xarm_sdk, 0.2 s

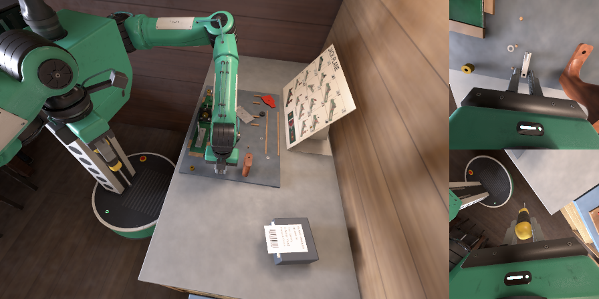R 375 -257 335, 0 1 -100, 94 -35 -1, 28. L 583 -41 24, 0 1 -100, 98 22 0, 20. Base. Camera 694 -435 716, -15 57 -81, 95 31 4
right.set_servo_cartesian([375.2, -256.8, 334.6, -179.5, -0.6, 69.6])
right.set_gripper_position(220)
left.set_servo_cartesian([583.2, -40.8, 24.1, -180.0, -0.4, 102.6])
left.set_gripper_position(152)
base.move(0.0, 0.0, 0.0)

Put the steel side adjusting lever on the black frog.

right.set_servo_cartesian([375.3, -256.7, 334.9, -179.5, -0.6, 69.6])
right.set_gripper_position(2)
left.set_servo_cartesian([583.7, -40.8, 23.1, -180.0, -0.4, 102.6])
left.set_gripper_position(0)
